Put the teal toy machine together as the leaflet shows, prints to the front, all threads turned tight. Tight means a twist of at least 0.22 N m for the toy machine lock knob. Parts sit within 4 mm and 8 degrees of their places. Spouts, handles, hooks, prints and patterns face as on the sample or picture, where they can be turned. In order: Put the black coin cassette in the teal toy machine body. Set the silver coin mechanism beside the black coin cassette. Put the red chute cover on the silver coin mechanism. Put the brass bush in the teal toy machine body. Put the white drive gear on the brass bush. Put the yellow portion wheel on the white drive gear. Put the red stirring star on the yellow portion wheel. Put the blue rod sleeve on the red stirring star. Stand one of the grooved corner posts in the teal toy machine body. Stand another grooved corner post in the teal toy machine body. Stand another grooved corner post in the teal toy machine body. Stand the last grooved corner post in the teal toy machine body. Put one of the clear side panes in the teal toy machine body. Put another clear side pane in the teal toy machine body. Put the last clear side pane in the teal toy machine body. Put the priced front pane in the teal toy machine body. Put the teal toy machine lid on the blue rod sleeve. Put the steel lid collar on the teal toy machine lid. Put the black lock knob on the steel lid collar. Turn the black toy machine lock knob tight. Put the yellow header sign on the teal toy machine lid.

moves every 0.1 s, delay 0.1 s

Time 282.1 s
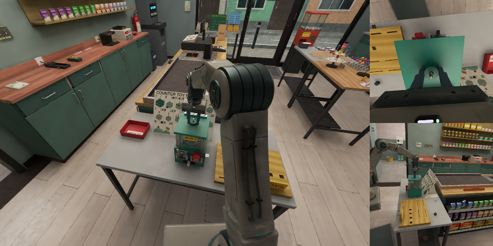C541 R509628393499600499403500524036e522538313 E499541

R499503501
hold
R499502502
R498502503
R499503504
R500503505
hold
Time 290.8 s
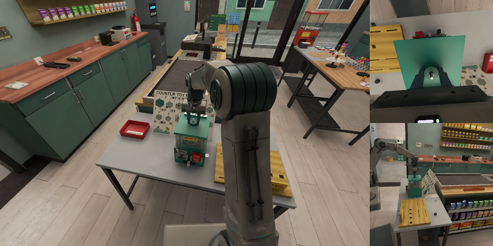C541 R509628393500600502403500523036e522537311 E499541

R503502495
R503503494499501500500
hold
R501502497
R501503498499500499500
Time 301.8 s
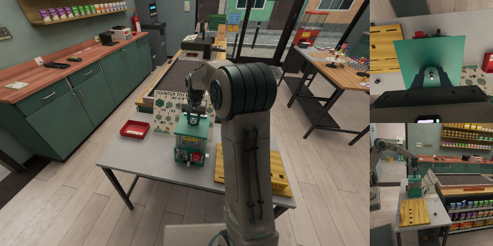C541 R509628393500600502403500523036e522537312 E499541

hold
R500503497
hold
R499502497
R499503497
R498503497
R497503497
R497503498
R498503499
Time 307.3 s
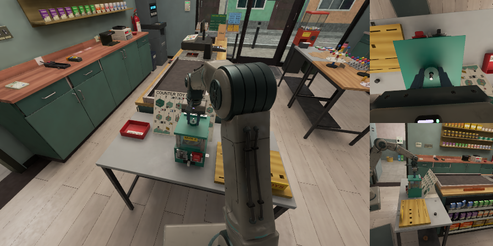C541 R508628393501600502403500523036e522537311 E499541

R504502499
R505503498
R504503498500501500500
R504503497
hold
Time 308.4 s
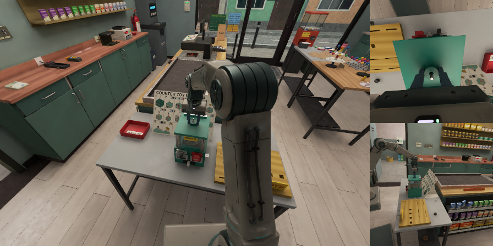C541 R509628393500600503403500523036e522536311 E499541

R500500501
R499499501500499500500
R499501501
R498502500
hold
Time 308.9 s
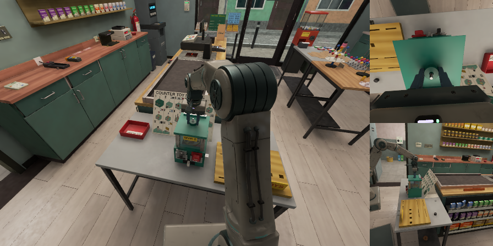C541 R508629393500600503402500522036e522537311 E499541

R499503500
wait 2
R499503501
hold
R499503502
R499503503
R498502504
R498503505
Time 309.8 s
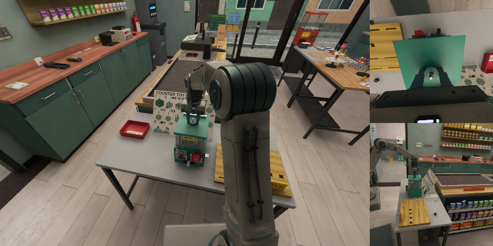C541 R508629394500600503402500522036e521537312 E499541

R499503506
hold
R500502505
R500503503
R500503501
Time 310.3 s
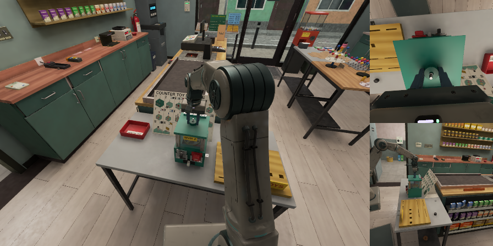C541 R508629394500600502402500522036e521537313 E499541

R501503499
R501503498
R501502497
R500503498500501500500
hold
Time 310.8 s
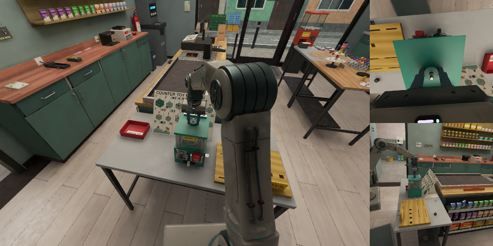C541 R509629393501600503402500522036e522536311 E499541

hold
R500502500
R501503500
R502503500
R502503500
R502503501
R503503501
R504503501
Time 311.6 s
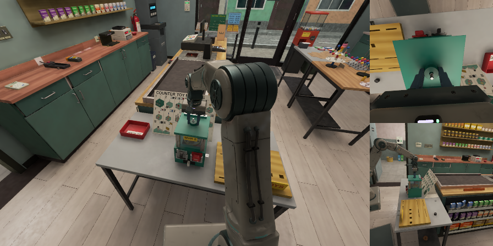C541 R509629393501600503403500523036e522537311 E499541

R505503500
R506503501
R508503501
R509502501
R511503500
R510503500
R508503500
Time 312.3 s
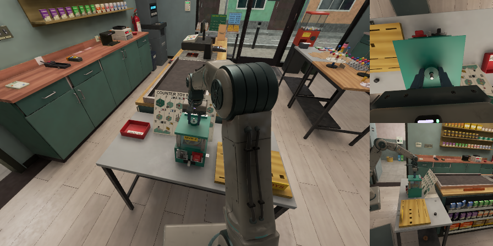C541 R510628393500600503403499522036e523536311 E499541

R505503500
R503503500
R501503500
R499503500
R498503500
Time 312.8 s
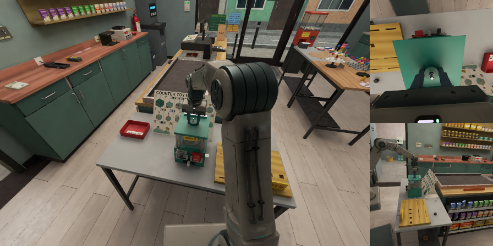C541 R509629393500600503403499522036e522536311 E499541

R497503500500499500500
R497503499
R497503499500499500500
R497503499500498500500
R498503499
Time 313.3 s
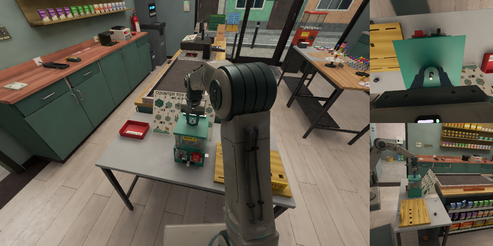C541 R507629393500600504402500521036e521537311 E499541

hold
R498503498
R498503497
R498503497
R498503496499500500500
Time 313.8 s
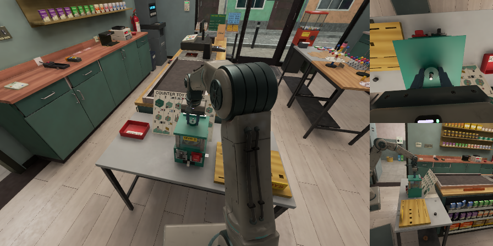C541 R508629393500600504402500520036e521536311 E499541

R499503496
R499503495
R499503493
R498503493
R499503493
R499503494
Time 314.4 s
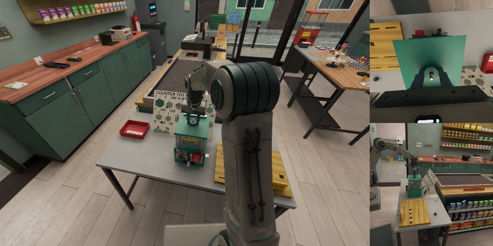C541 R508629392501600505402500521036e522536309 E499541

R499503497
R499503499498501500500
R500503501
R500503502
R500503503499501500500
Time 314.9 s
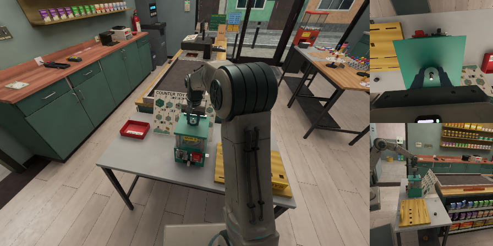C541 R508629393501600504402500521036e522536311 E499541

hold
hold
R500503501
hold
R499503500
hold
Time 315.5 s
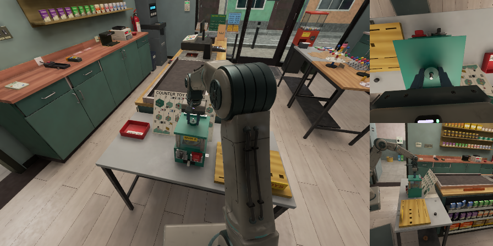C541 R508629394501600504402500522036e522537312 E499541

R498503499
hold
R497503498
hold
R496502498
hold
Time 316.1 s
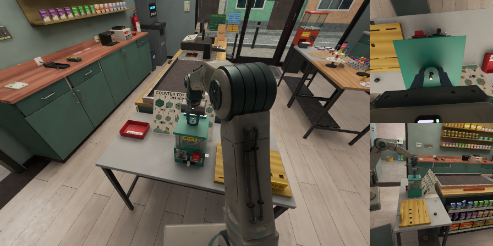C541 R508629393501600504403500522036e521537311 E499541

R494503498
R493503498
R492503498
R491503498
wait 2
R498500500500500500500 B500500500
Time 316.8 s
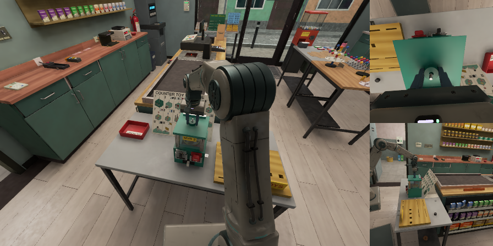C541 R507629393502600504403501522036e520537311 E499541

hold
hold
hold
R500499500 B500500500
hold
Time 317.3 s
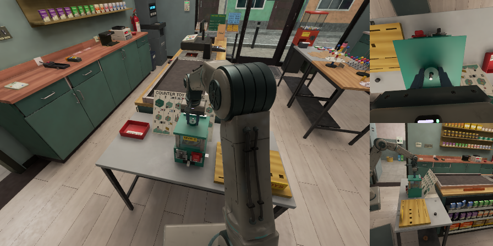C541 R508629393502600504403501523036e521537311 E499541

hold
hold
R500500500500500500513
hold
hold
hold
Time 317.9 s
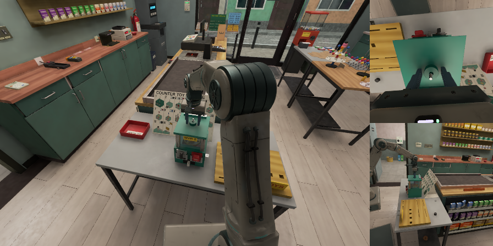C541 R508629393502600504403501523049e521536311 E499541

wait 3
R499500500
R499501500500500501500
R499501499499499501500
hold
R501500500
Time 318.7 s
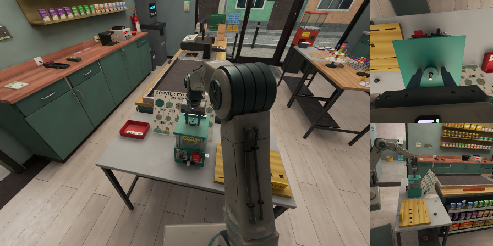C541 R508629393501600503402500522049e521537311 E499541

hold
hold
R496494499
R493488499
R499481506501500500500
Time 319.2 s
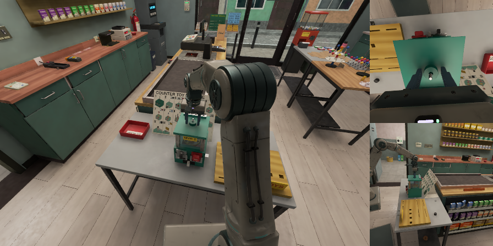C541 R507628393501600503402500522049e521537311 E499541

R510478515501500500497
R524483526502501500500
R534493534502501500500
R540504537502501500500
R542512536502500500500
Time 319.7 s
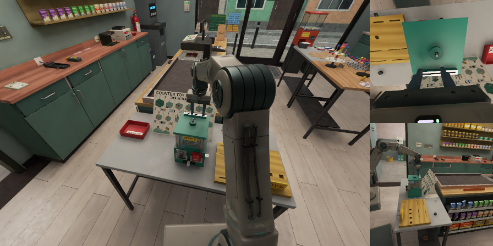C541 R517620404501600506403500523046e524538315 E499541

R541520531503500499500
R539527527503500499500
R538533524503500499500
R537536522
R537537520502500500500
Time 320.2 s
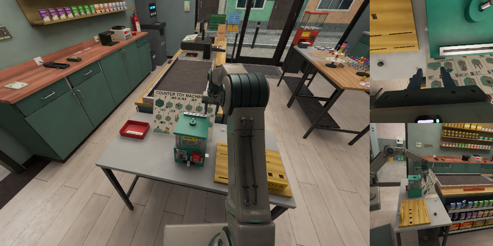C541 R537633418502600509403500523046e530548327 E499541

R536537519503500500500
R536537520503500499500
R535537521503500499500
R534539523
R531539524502500500500
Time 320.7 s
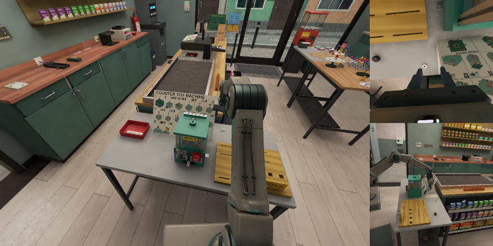C541 R555652428503599513403500523046e539560339 E499541

R526541526502500499500
R520541528503500499500
R512539526
R506535522502500500500
R501527515
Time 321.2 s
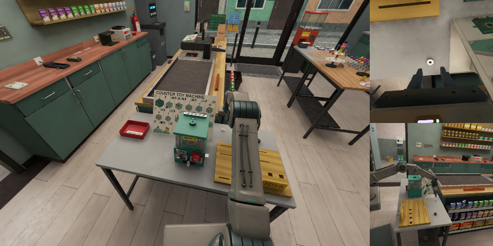C541 R566672441504599515403500522046e546582350 E499541

R499519510
R499511505
R499507502
R500503500
hold
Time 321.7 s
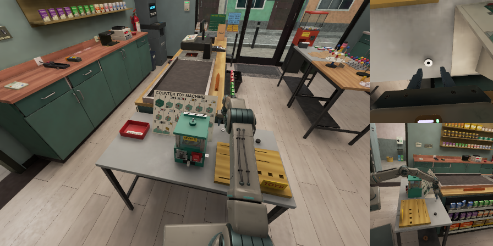C541 R566680445504599516403500522046e547592354 E499541

hold
hold
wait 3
R502505500
R503511501
R504517501501501499500
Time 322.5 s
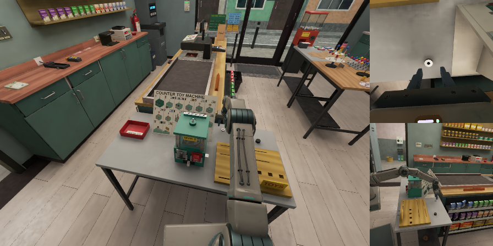C541 R566681445504599516403500522046e547592354 E499541

R504518501
R503516500
R503511501
R502508500
R501504500
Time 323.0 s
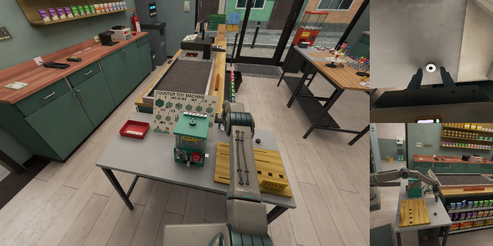C541 R568688445505598517403501523046e548597355 E499541

hold
hold
R500500500500500500460
R500500500500500500460
R500500500500500500460
R500500500500500500477
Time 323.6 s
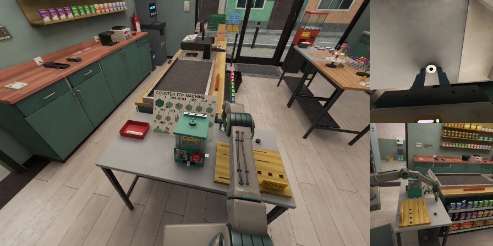C541 R568689445505598517403501523024e548598355 E499541

hold
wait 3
R500493498
R500485496
R500474491
R500468486
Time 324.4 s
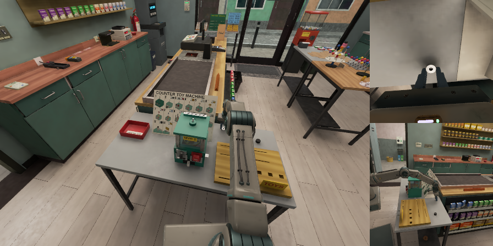C541 R568685444505598517403501523023e548596355 E499541

R497459479
R492453474500500500500
R484451473
R478452475500500500500
R473454478
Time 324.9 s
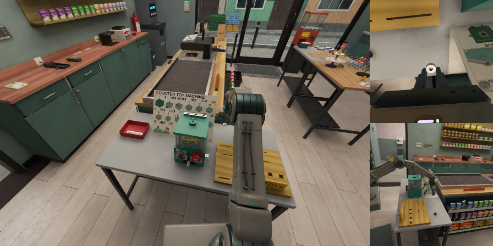C541 R564664433505598518403500523023e545572346 E499541

R470454479
R469455480
R468455481
R467456481
R467456481
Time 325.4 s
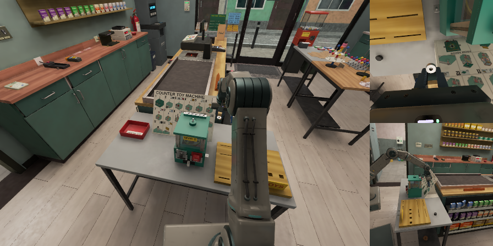C541 R548641423505598518403500523023e536553332 E499541

R466458479
R465459478
R463464475
R461469472
R458477468
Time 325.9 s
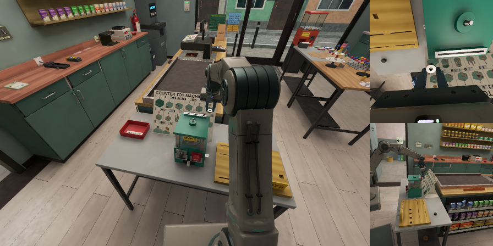C541 R530621412505598518403500523023e528540318 E499541

R457482467499500500500
R461489470
R468495475
R479503482
R487508489
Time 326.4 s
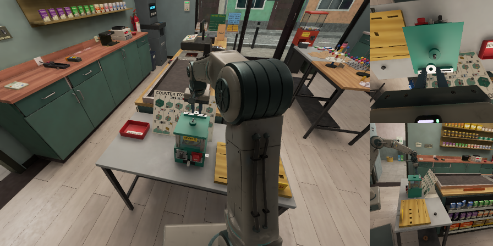C541 R511614397505598518403500523023e523533304 E499541

R494508496
R498506499
hold
hold
hold
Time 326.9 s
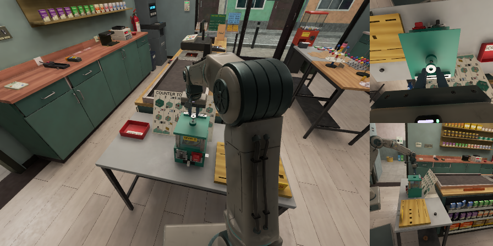C541 R509617395504598518403500523023e522532303 E499541

hold
R500500500
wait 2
R500501500
R500503500
R500505500
R500506500
R500507500
R500507500
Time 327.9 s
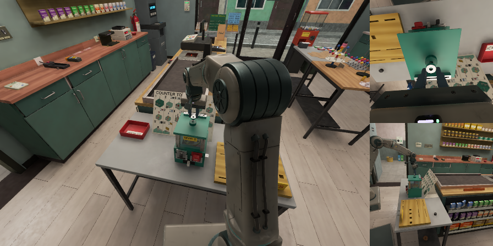C541 R509619396504598518403500523023e522533304 E499541

R500506500
R500506500
R500506499
R500506499
R500505500
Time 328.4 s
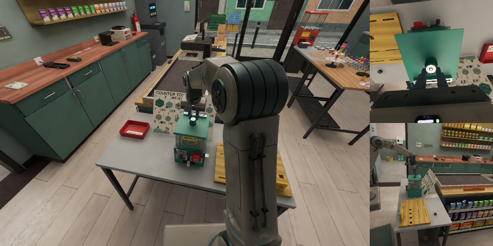C541 R509622396504598518403500523023e521533305 E499541

R500505500
hold
hold
hold
R501501500500500500513
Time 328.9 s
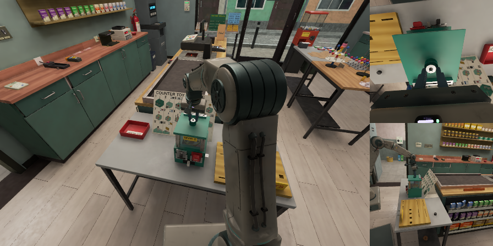C541 R509624395504598518403500523023e521533305 E499541

hold
hold
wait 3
R500493500
R501486501
R508479502500497500500
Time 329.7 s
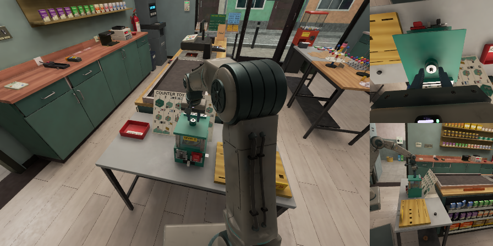C541 R509624395504598518403500523036e521533305 E499541

R519479504499493500500
R534487506498487500500
R546499507498483500514
R551510507498481500500
R552516506498480500500
